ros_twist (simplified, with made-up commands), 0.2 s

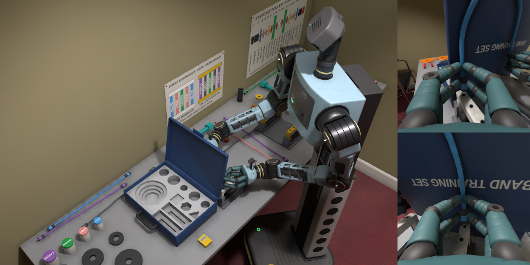R 492 -106 156, 67 74 -3, 74 -67 -2, 1, tips 19 -9 132, 19 9 132, -19 12 130, -19 -12 130. L 395 26 157, 99 11 0, 11 -99 -3, 1, tips 19 6 132, 19 -11 132, -19 -11 131, -19 12 130. Base. Camera 694 1077 1447, -13 -72 -68, -98 18 0

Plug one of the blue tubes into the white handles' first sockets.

right_twist: {linear: {x: 0.015, y: 0.005, z: -0.002}, angular: {x: 0.00, y: 0.00, z: 0.00}}
right_gripper: {position: 0.000}
right_thumb: {thumb_x: 0.000, thumb_y: 0.000, thumb_z: 0.000}
right_index: {index_x: 0.000, index_y: 0.000, index_z: 0.000}
right_middle: {middle_x: 0.000, middle_y: 0.000, middle_z: 0.000}
right_ring: {ring_x: 0.000, ring_y: 0.000, ring_z: 0.000}
left_twist: {linear: {x: 0.013, y: 0.011, z: -0.005}, angular: {x: 0.00, y: 0.00, z: 0.00}}
left_gripper: {position: 0.000}
left_thumb: {thumb_x: 0.000, thumb_y: 0.000, thumb_z: 0.000}
left_index: {index_x: 0.000, index_y: 0.000, index_z: 0.000}
left_middle: {middle_x: 0.000, middle_y: 0.000, middle_z: 0.000}
left_ring: {ring_x: 0.000, ring_y: 0.000, ring_z: 0.000}
cmd_vel: {linear: {x: 0.000, y: 0.000}, angular: {z: 0.00}}
